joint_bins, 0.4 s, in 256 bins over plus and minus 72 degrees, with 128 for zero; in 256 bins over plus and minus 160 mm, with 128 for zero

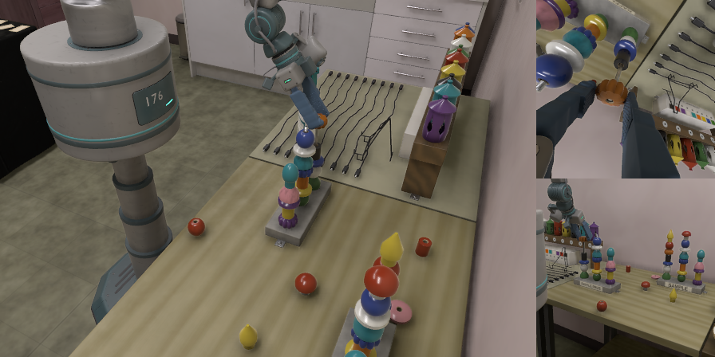R joints -18 46 129 10 -30 -2, 546 144 239, 56 9 -82, -17 99 -1, 46. Torso joints 412. Base. Camera 829 -688 731, -36 69 -62, 89 46 0

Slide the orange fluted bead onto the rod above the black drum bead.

128 141 123 126 120 130 103 128 128 128 128
